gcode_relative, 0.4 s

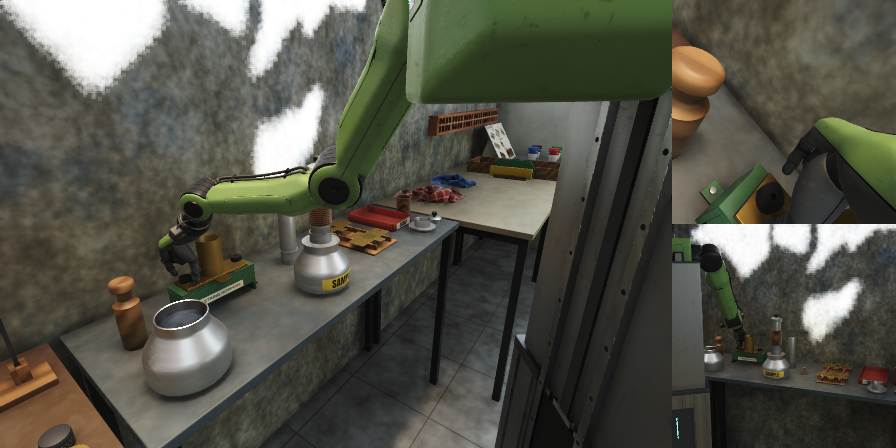R 583 -372 100, -4 -12 -99, 94 -35 0, 33, tips 15 13 124, 15 80 125, 6 44 74, -10 40 66. Base. Camera 170 320 480, 8 -94 -34, -100 -7 -2

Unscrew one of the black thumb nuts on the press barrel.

G91 G1 X2.6 Y-1.2 Z0.2 A0.5 B-0.1 C-1.0 S33.7
